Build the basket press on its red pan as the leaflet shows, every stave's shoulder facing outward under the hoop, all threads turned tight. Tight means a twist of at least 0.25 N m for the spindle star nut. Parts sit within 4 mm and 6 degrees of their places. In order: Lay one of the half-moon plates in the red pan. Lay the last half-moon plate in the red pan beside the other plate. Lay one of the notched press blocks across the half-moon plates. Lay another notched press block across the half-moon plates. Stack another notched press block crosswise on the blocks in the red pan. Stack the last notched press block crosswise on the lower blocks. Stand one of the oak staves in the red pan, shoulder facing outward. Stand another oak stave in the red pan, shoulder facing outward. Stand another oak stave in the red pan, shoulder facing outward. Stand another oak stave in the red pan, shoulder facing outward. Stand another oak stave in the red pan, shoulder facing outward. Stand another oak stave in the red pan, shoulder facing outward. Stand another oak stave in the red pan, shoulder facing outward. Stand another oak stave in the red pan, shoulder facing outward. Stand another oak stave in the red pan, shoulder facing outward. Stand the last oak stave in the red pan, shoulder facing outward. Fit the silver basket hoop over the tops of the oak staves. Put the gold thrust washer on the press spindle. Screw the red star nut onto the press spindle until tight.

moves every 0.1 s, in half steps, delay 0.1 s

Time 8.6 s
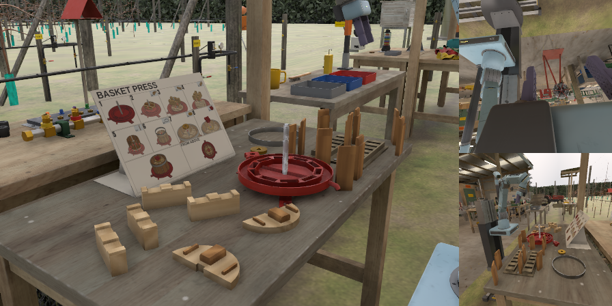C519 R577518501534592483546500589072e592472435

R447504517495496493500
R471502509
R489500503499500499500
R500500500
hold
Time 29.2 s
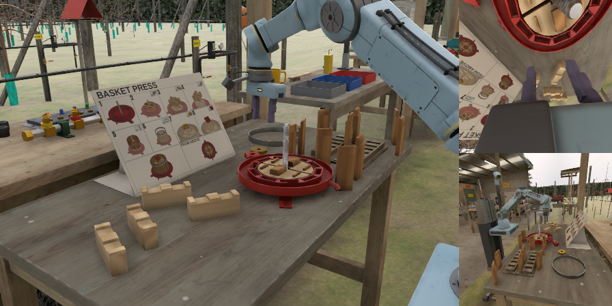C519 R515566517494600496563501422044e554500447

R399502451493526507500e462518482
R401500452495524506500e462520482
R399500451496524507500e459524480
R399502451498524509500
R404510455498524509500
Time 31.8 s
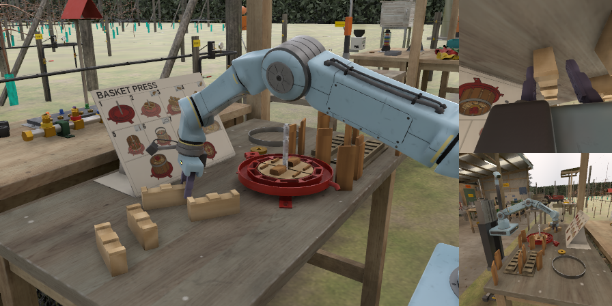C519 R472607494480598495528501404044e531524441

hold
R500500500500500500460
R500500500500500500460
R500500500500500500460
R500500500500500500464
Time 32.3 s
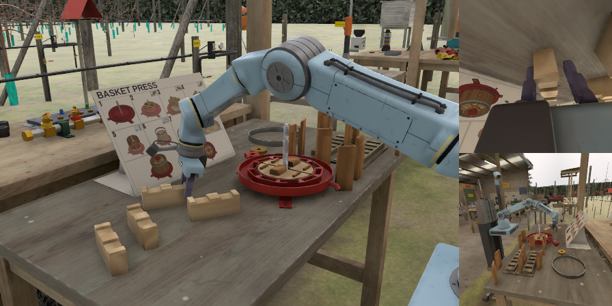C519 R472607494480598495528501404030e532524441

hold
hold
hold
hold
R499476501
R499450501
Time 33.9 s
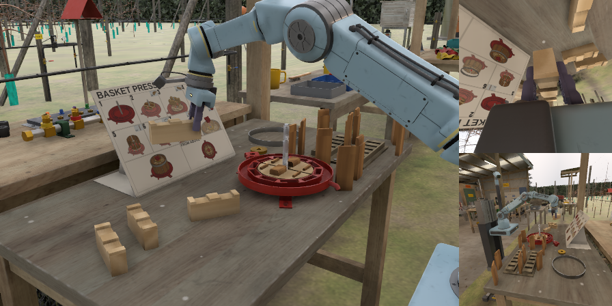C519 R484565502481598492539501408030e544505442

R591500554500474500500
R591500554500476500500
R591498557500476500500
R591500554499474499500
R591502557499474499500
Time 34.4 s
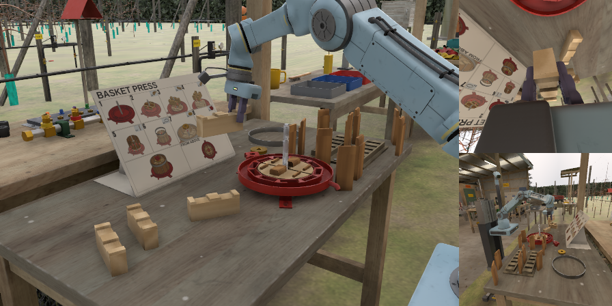C519 R509565516483598488560501420030e557504453

R590500556500474500500
R592500556500476500500
R587506553500476500500
R571532544500480500500
R551564532500486500500
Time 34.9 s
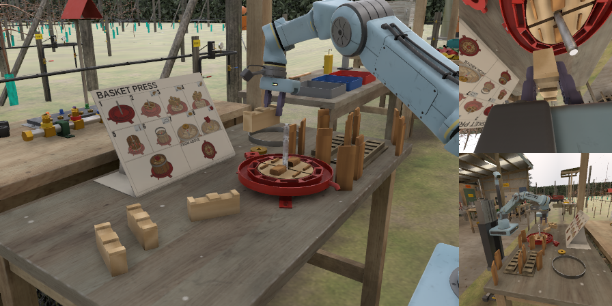C519 R533566531487598485577501436030e569510463

R528584517500492500500
R509588505
R500570500
R499550499
R501522499
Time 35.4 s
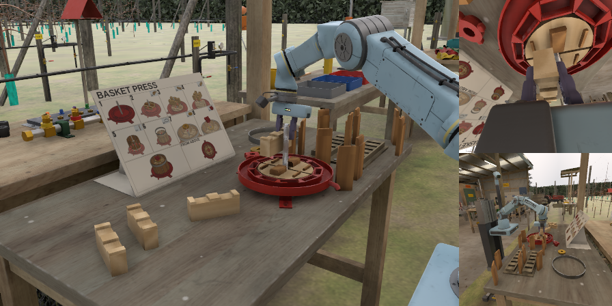C519 R538587534488598484580501440030e569516467

hold
R500500500
hold
hold
hold
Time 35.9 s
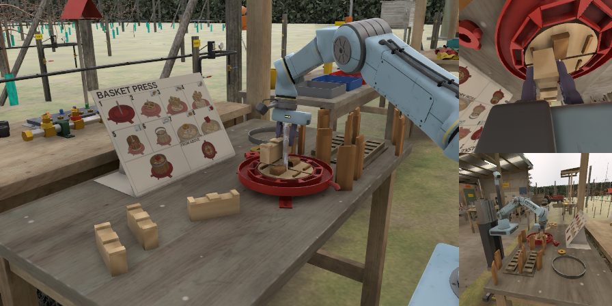C519 R538588534487598484580501440030e569517467

R499512499
R499526499501500499500
R499532499
R500526500
R500516500
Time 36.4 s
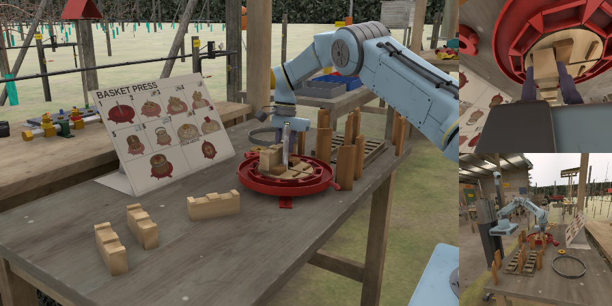C519 R538594534488598485580500440030e568519468

hold
hold
R500500500500500500510
hold
R500500500501500499507
hold
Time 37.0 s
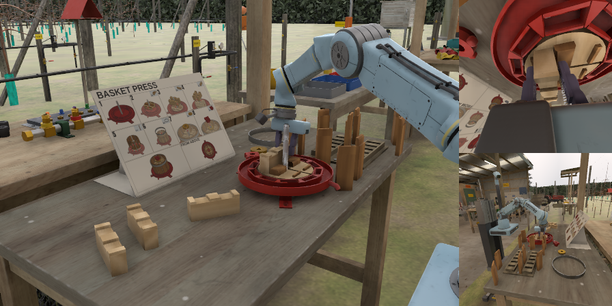C519 R538595534488598485580501440039e568519468

R500500500500500500500
hold
hold
hold
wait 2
R499482501
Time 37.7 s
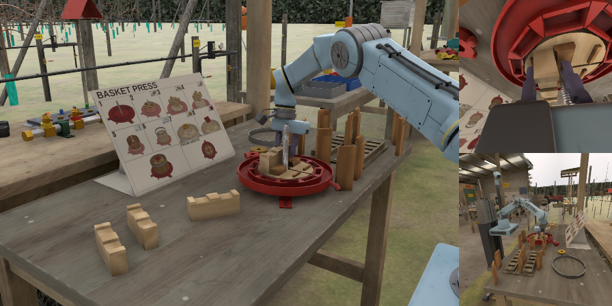C519 R538595534488598485580501440037e568519468

R496462502
R496434502
R497414500
R496400496501498499500
R489400485501494499500
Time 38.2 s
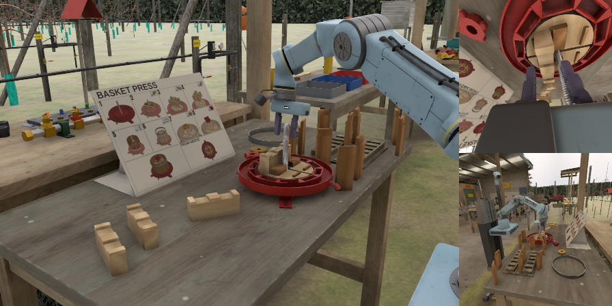C519 R536574533489598486581500441037e569513465

R471416463504490498500
R456440442507484495500
R443466425509480492500
R439488419511478494507
R436498416511476494500e475448435
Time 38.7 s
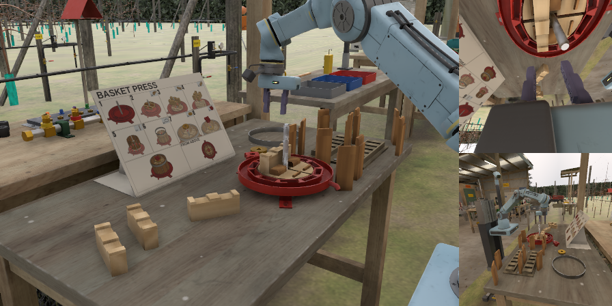C519 R525563518495599491588501453038e563497451

R436500416512476495500
R437500417512476495500
R434498415512476495500
R436500419511478497500
R434500417511476497500
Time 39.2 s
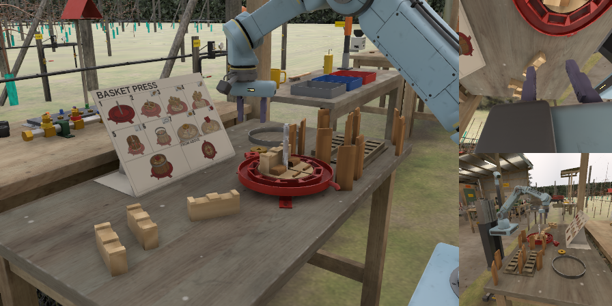C519 R507563496500600502597501474044e556487434

R437500417513476498500
R436500419513478498500
R434500417513478498500
R434500417513476498500
R436500416513476501500
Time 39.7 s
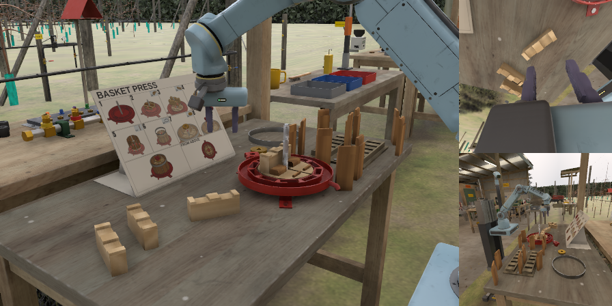C519 R489563473500599514600500496044e549484419

R434498417513476501500
R433500416513476501500
R433500416513478501500
R434500417513478504500
R434500417513476504500
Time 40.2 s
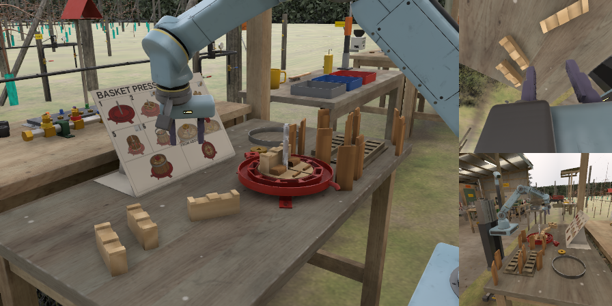C519 R471563451495597525598500518044e542484405

R434500417513476504500
R432500418513476504500
R433502416512478505500
R434508417512478505500
R439530424512478505500
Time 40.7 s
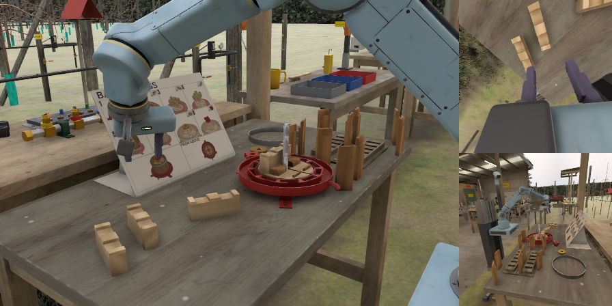C519 R453563429485593534592500539044e535488392

R448556435509482505500
R464578457506488502500
R482594476503492503500
R492600491e469540499
R500592497
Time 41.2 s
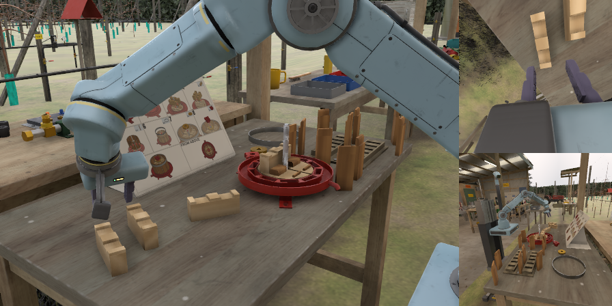C519 R444587418479590537587500548044e525499386

R501572501
R501552501
R500526500
hold
hold
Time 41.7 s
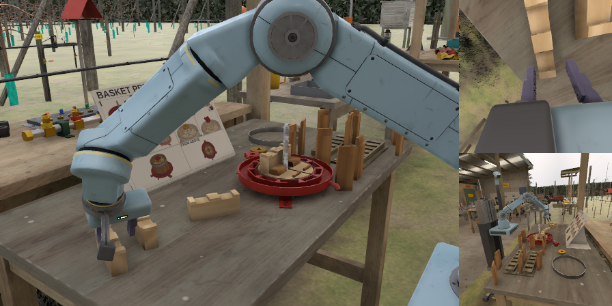C519 R444596418479590537588501548044e521505386

hold
hold
R500514500
R501530499
R500540497
R500536500
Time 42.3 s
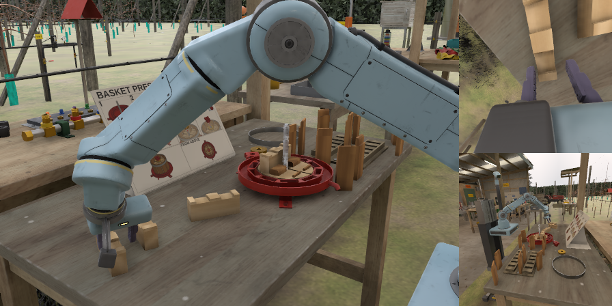C519 R444601418479590537588500548044e520508385

R503526503
R506518502
hold
hold
hold
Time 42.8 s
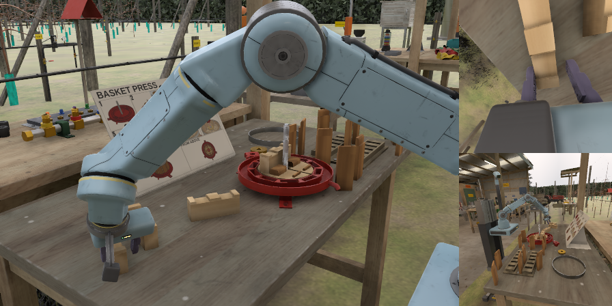C519 R445606418479590537588501548044e519510385

R501500501500500500460
R500500500500500500460
R500500500500500500460
R500500500
hold
hold
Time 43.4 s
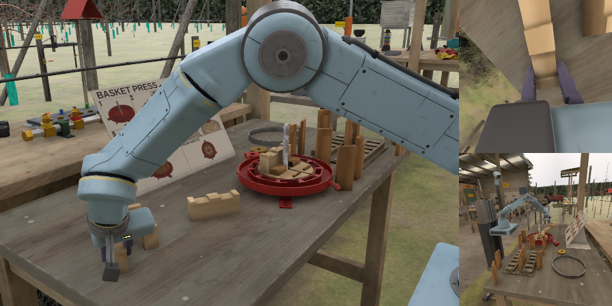C519 R445606418479590537587501548030e519510385

hold
hold
R500474500
R500446500
R500416500
R500400500
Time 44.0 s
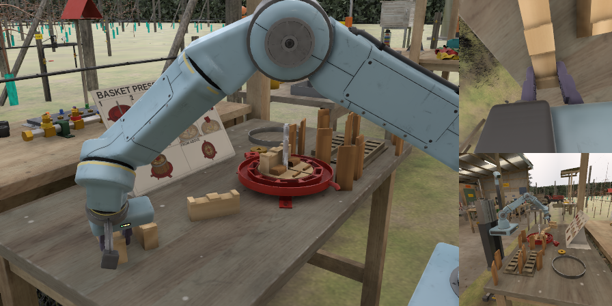C519 R445595418479590537587501548030e522504386

R499388501
R499386501
R497384500
R503390503500502500500
R520412520500508500500
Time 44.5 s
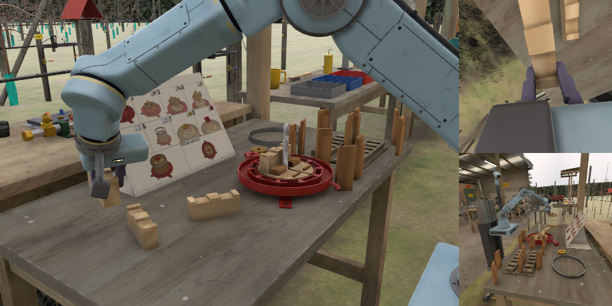C519 R445565418479591537588501548030e531491386

R541436542501514499500
R559466563501522499500
R574490576500526500500
R580500582500528500500e537468528
R584500583500530500500e537472528
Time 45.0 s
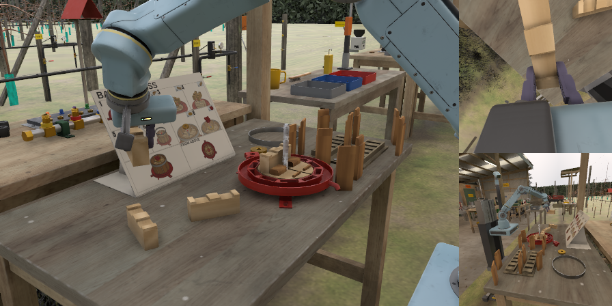C519 R462557435487591540596501529030e541482391

R581500580500530500500e533478524
R581500580501530499500e528482522
R583498582501530499500
R581498580500528500500
R580498579501528501500
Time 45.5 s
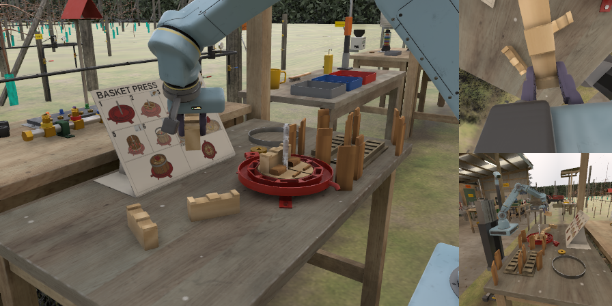C519 R484556457499591542600501502030e549477398

R580500579501528499500
R580500579501530499500
R581498583500530500500
R583498582500530500500
R581500580500528500500
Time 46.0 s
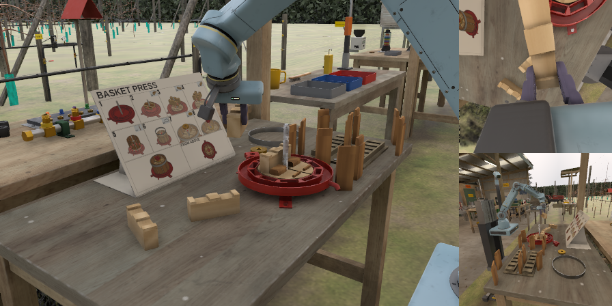C519 R506556478510591541597501475030e554475406

R581500580501528499500
R581498580501530499500
R580500579500530500500
R580502579500528500500
R576510574501526499500
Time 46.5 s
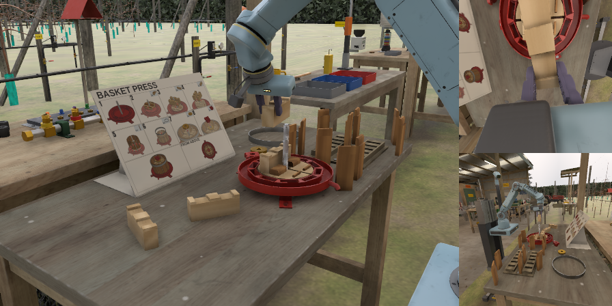C519 R528557500521591537586500450030e556478417

R566524564501524499500
R540560539503514500500
R515594513
R501610499500500500500
R499604499
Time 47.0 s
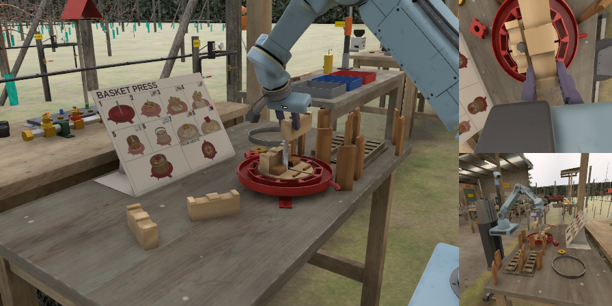C519 R538575509525590535580501440030e552486427

R500580500
R499552499
R500526497
hold
hold
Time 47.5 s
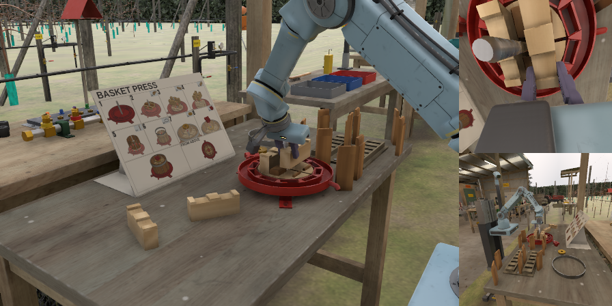C519 R538588509525590535580501440030e547492430

hold
hold
R499512499500502500500
R497526497
R497530497
R499524499
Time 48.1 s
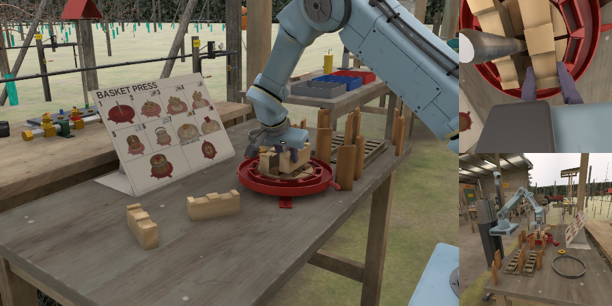C519 R537593508525590535580501440030e545494431

R500516500
hold
hold
R500500500500500500510
hold
R500500500500500500507
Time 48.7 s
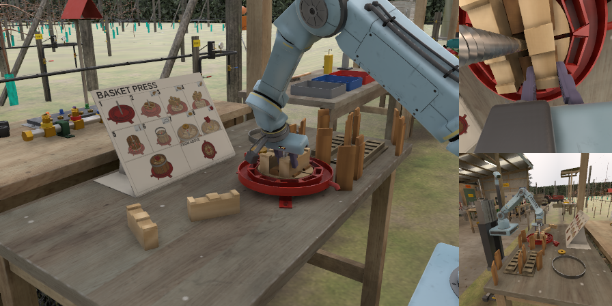C519 R537594508525590534580501440034e545495432

hold
hold
hold
R499482501e513488501
R494464500
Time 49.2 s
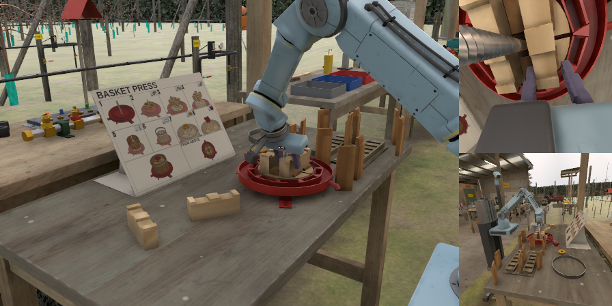C519 R537593508525590534580500440037e546495432

R482454490497494503500
R464458471495486503500
R443474452492476503500
R424492435490470505507
R415502430489466506500
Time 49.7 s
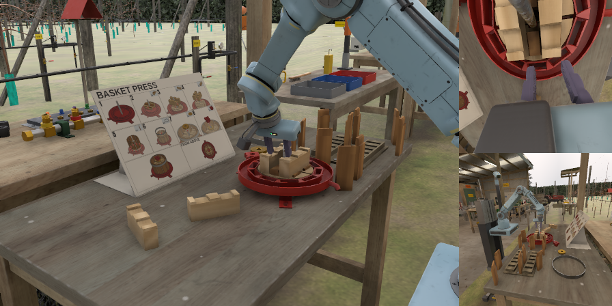C519 R525585499517593533588500453039e549488426

R415500427488466505500
R415502427486466504500
R415502427486466504500
R417500428489466503500
R416500425487466502500
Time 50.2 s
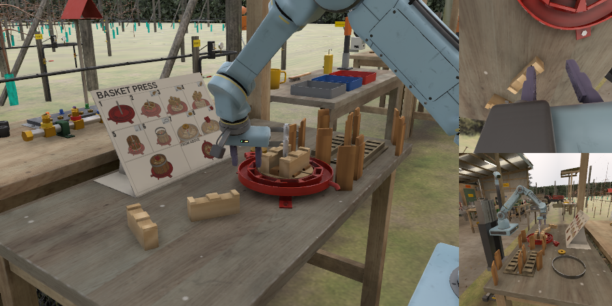C519 R502585480504597525599500484044e547487421

R416502425486466501500
R418504427486466501500
R418502427487466499500
R418500427487466499500
R418500427487466499500
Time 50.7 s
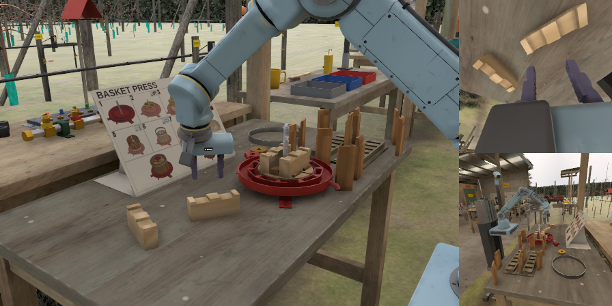C519 R479585460498599513599500516044e540491419

R419502428487466496500
R418504427487466496500
R422510431489468498500e459548498
R439528443491474498500
R457546461494482498500
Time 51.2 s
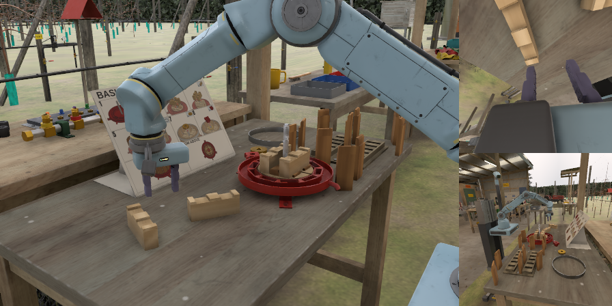C519 R458589441499600502589500545044e530503417

R476552479496490499500
R490544491
R499524499500498500500
hold
hold
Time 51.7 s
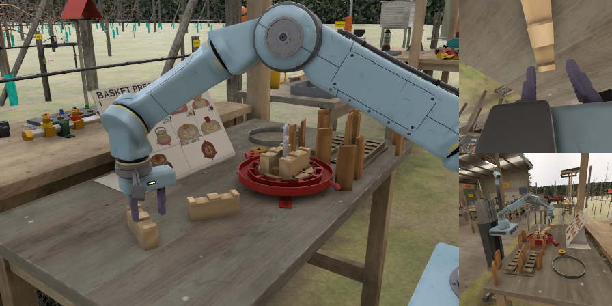C519 R456597439500600500587500549044e526509417

hold
R500500500
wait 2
R500516500500502500500
R499532499
R499542499
R500540500
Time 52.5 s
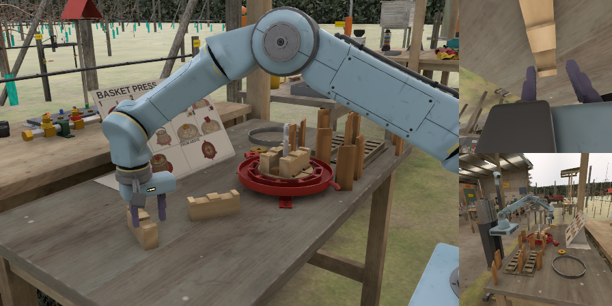C519 R455602438500600500588500548044e524512418

R504530501
R506520502
hold
R501502501
R501500501500502500460
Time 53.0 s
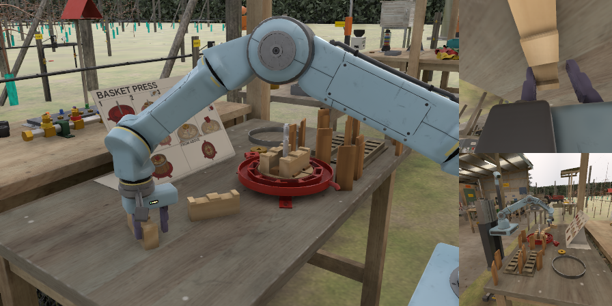C519 R456607439499600500588500548044e523514418

R501500501500502500460
R500500500500500500460
R500500500500500500468
hold
hold
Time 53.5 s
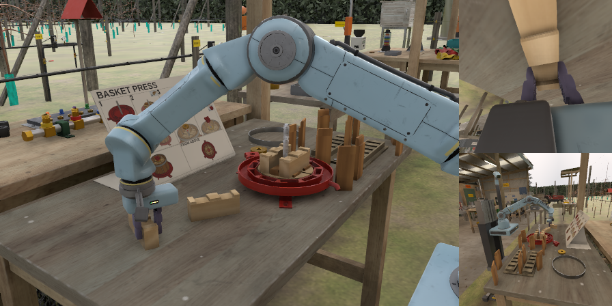C519 R456607439499600500588500547030e523514418

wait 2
R501478501
R504454504500498500500
R518440513500496500500
R533442526500494500500
R555456544500492500500
